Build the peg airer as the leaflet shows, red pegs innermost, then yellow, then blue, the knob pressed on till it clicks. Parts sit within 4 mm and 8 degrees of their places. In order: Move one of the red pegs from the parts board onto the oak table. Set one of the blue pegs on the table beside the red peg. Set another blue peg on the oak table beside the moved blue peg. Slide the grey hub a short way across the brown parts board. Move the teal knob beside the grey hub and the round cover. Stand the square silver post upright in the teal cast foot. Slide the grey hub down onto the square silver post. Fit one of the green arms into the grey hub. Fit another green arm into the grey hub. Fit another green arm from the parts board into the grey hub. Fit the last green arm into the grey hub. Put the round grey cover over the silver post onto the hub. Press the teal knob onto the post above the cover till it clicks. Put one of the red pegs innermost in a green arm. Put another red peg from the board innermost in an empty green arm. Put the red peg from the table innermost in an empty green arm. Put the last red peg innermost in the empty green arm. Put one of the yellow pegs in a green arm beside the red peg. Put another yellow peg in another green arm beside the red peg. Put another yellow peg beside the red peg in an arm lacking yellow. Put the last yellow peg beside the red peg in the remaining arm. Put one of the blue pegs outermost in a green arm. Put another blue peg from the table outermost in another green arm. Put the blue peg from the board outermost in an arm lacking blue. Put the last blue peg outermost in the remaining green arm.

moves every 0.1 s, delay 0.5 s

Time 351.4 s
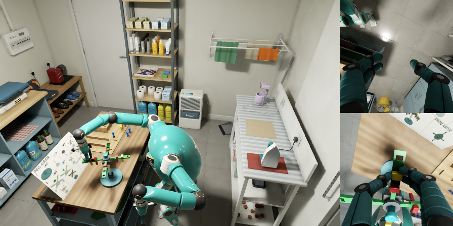C535 R358780517504600501469500595016t500483645i512514646m488518647e392737579 L464786412500600500513500401059t500539645i512463646m488463646e536748412

Rt500496500
hold
hold
hold
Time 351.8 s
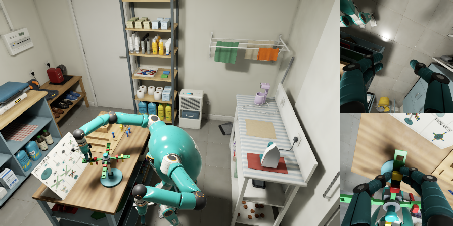C535 R358780517504600501469500595022t500480645i512516646m488521647e392737579 L464786412500600500513500401059t500539645i512463646m488463646e536748412

hold
Ri500500501
hold
R500487501500501500500
